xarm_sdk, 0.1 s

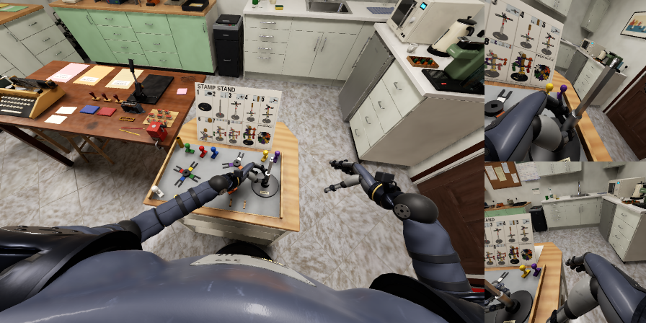R 425 -262 211, 21 63 -75, 95 -31 0, 96, tips 15 -12 123, 21 106 124, 4 106 125, -13 107 122, -28 104 102. L 456 -45 88, 0 -86 -50, -100 0 0, 15, tips 15 -31 124, 24 -62 125, 6 -61 125, -10 -43 56, -22 -42 51. Base. Head 8 57. Camera 120 10 716, 54 8 -84, 14 -99 0
right.set_servo_cartesian([424.9, -262.1, 210.8, 179.9, -41.8, 72.2])
right.set_gripper_position(850)
right.move_thumb(15.0, -12.1, 123.1)
right.move_index(21.1, 105.7, 124.2)
right.move_middle(4.0, 106.3, 125.3)
right.move_ring(-12.5, 106.7, 121.6)
right.move_little(-28.2, 104.4, 102.2)
left.set_servo_cartesian([455.5, -45.4, 87.5, 179.8, -59.8, -90.0])
left.set_gripper_position(136)
left.move_thumb(14.6, -31.4, 123.7)
left.move_index(23.6, -62.0, 125.4)
left.move_middle(5.9, -61.5, 124.6)
left.move_ring(-10.0, -42.6, 55.8)
left.move_little(-22.1, -42.1, 50.9)
base.move(0.0, 0.0, 0.0)
head.move(8.0, 57.2)

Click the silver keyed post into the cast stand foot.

right.set_servo_cartesian([424.5, -262.1, 210.8, 179.8, -41.8, 72.2])
right.move_thumb(14.9, -12.0, 123.1)
left.set_servo_cartesian([455.6, -45.4, 89.6, 179.9, -60.0, -90.2])
left.set_gripper_position(140)
left.move_thumb(14.6, -30.4, 123.7)
left.move_index(23.6, -64.0, 125.3)
left.move_middle(5.9, -62.5, 124.5)
left.move_ring(-10.4, -42.0, 55.9)
left.move_little(-21.8, -42.2, 50.9)
